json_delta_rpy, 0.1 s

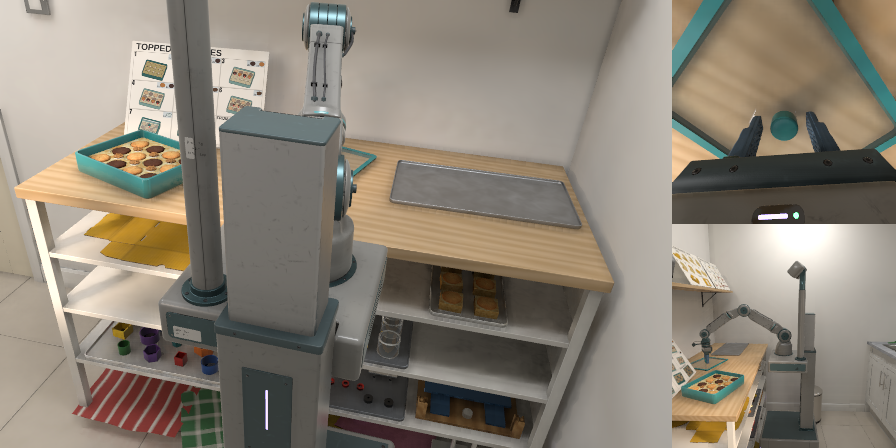R 670 138 24, 1 0 -100, 59 -81 0, 55. Base. Camera -745 -189 630, 85 16 -50, 22 -97 6

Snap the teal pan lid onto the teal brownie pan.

{"arm": {"position": {"x": 0.0, "y": 0.1, "z": -0.4}, "grip": 0.14}}
